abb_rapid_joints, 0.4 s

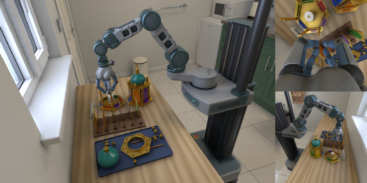R joints 34 -29 28 92 0 61 -103, 617 -128 179, 0 0 -100, -14 99 0, 23, tips 0 -21 157, 21 0 157, 0 21 157, -21 0 157. Torso joints 582. Base. Camera 664 800 730, -20 -82 -54, -96 28 -7
MoveAbsJ [34.1,-29.4,27.8,91.7,0.1,60.6,-102.7], vmax, fine, tool0;
g_MoveTo 22.9;
Set_thumb [0.0,-21.2,157.1];
Set_index [21.1,0.0,157.0];
Set_middle [0.0,20.7,157.1];
Set_ring [-20.8,0.0,157.1];
Set_torso [582.2];
Set_base [0.0,0.0,0.0];

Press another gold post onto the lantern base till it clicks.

MoveAbsJ [25.0,-26.8,30.0,87.2,0.1,62.7,-78.4], vmax, fine, tool0;
g_MoveTo 23.2;
Set_thumb [0.0,-21.4,156.8];
Set_index [21.8,0.0,157.0];
Set_middle [0.0,21.5,157.3];
Set_ring [-21.5,0.0,157.2];
